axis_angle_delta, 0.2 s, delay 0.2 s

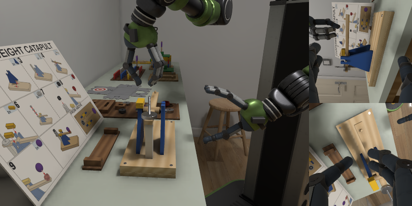R 521 -117 931, -6 10 -99, -51 85 12, 25, tips 0 -22 145, 12 20 147, -12 20 147. L 394 7 838, 76 -64 -4, -3 2 -100, 126, tips 0 75 145, 12 -74 147, -12 -74 147. Base. Camera 868 399 1069, -56 -77 -31, -81 59 0

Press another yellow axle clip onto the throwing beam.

right position: -6.4 -6.8 -1.7; rotation: -0.05 0.01 -1.00 20.2; gripper: 2.5; thumb: 0.0 0.0 0.0; index: 0.0 0.0 0.0; middle: 0.0 0.0 0.0
left position: 0.0 0.0 0.0; rotation: -0.24 0.88 0.41 0.1
base: 0.0 0.0 0.0
